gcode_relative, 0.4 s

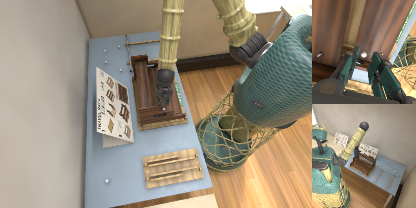R 477 -355 209, 1 0 -100, -87 48 -1, 30. Base. Camera 823 10 1059, -31 -39 -87, -78 63 0

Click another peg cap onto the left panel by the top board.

G91 G1 X39.0 Y11.5 Z61.3
